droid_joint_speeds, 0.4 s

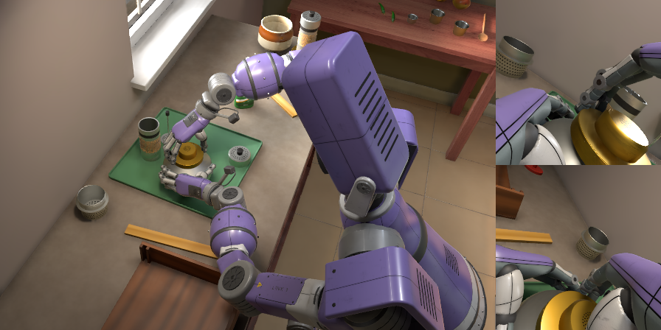R joints 119 80 -105 101 -80 39 159, 502 -352 105, 0 0 -100, 82 57 0, 83, tips 14 -2 125, 21 96 126, 4 97 126, -12 93 122. L joints 78 -15 -93 62 -26 -46 164, 505 -341 59, 25 -89 -37, -96 -27 0, 96, tips 16 28 114, 21 -115 118, 4 -117 119, -12 -114 118. Torso joints 387. Base. Camera 305 607 1166, 2 -67 -75, -99 -11 8

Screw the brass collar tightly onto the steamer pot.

[0.00, 0.00, 0.01, -0.01, 0.01, 0.01, -0.01, 0.11, -0.004, -0.118, 0.011, 0.005, 0.071, -0.002, -0.001, 0.044, 0.002, -0.002, 0.021, -0.001, 0.00, 0.00, 0.00, 0.00, 0.00, 0.00, 0.00, 0.00, 0.000, 0.000, 0.000, 0.000, 0.000, 0.000, 0.000, 0.000, 0.000, 0.000, 0.000, 0.000, 0.000, 0.000, 0.000, 0.000]
